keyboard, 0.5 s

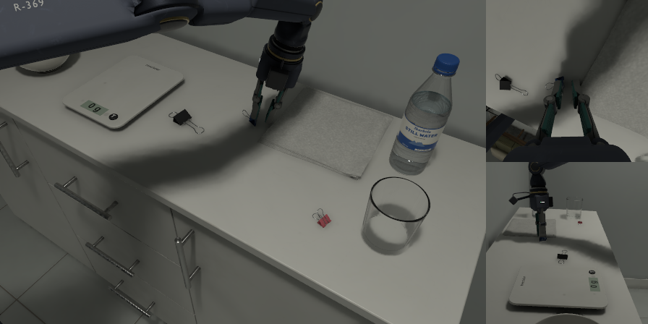R 34 500 624, -24 97 4, 96 24 -17, 17. Camera 1329, -1 72 70, 100 1 0

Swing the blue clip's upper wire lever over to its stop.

> a9 f7 w2 i1 j7 x1
